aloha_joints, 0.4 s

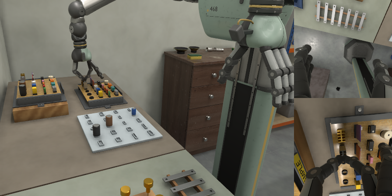R joints 98 66 -122 83 -69 8 -65, 483 -516 81, -6 1 -100, -99 15 6, 0, tips 0 -8 144, 23 80 145, 0 4 146, -23 82 144. L joints 141 59 -134 132 -76 19 -115, 399 311 273, 0 1 -100, 0 -100 -1, 126, tips 0 76 145, 23 -74 147, 0 -74 147, -23 -74 147. Torso joints 792. Base. Camera 860 598 433, -52 -77 -37, -84 55 3
[2.459, 1.035, -2.342, 2.295, -1.330, 0.325, -2.012, 1.00, 0.000, 0.076, 0.145, 0.023, -0.074, 0.147, 0.000, -0.074, 0.147, -0.023, -0.074, 0.147, 1.705, 1.149, -2.123, 1.441, -1.200, 0.132, -1.128, 0.00, 0.000, -0.008, 0.144, 0.023, 0.080, 0.145, 0.000, 0.004, 0.146, -0.023, 0.082, 0.144, 0.792, 0.000, 0.000, 0.000]

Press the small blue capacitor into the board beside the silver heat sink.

[2.458, 1.036, -2.342, 2.295, -1.330, 0.324, -2.012, 1.00, 0.000, 0.076, 0.145, 0.023, -0.074, 0.147, 0.000, -0.074, 0.147, -0.023, -0.074, 0.147, 1.716, 1.154, -2.119, 1.447, -1.215, 0.131, -1.127, 0.00, 0.000, -0.014, 0.144, 0.023, 0.089, 0.139, 0.000, 0.009, 0.146, -0.023, 0.089, 0.139, 0.793, 0.000, 0.000, 0.000]
